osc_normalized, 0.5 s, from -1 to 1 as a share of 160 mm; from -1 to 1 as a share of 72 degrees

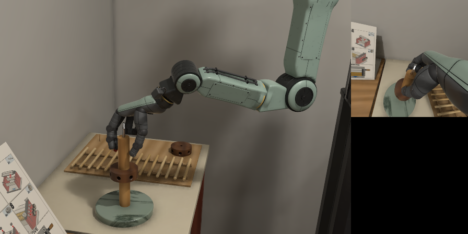R 552 200 208, 17 31 -94, 91 -40 4, 47, tips 19 23 149, 31 89 150, 8 89 150, -13 49 78. Camera 246 1213 712, 15 -92 -36, -98 -17 3

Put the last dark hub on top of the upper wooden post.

[-0.044, -0.130, 0.097, -0.007, 0.008, 0.017, -0.08, -0.001, -0.055, 0.000, 0.000, 0.054, 0.003, 0.000, 0.050, -0.003, 0.000, 0.000, 0.000]
